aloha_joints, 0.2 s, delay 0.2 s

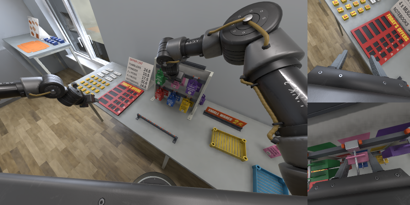R joints 112 -5 -126 75 -70 -3 19, 681 -106 277, 50 -30 -82, -51 -86 0, 53. L joints 101 63 -122 112 -49 -34 -34, 559 453 171, 56 15 -82, 26 -97 0, 66. Torso joints 777. Base. Camera 128 5 690, 65 4 -76, 6 -100 0
[1.765, 1.096, -2.129, 1.963, -0.850, -0.595, -0.593, 0.60, 1.948, -0.084, -2.205, 1.307, -1.229, -0.051, 0.330, 0.49, 0.777, 0.000, 0.000, 0.000]

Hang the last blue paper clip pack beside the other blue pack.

[1.764, 1.097, -2.129, 1.963, -0.849, -0.595, -0.594, 0.60, 1.949, -0.077, -2.202, 1.312, -1.224, -0.051, 0.331, 0.63, 0.777, 0.000, 0.000, 0.000]
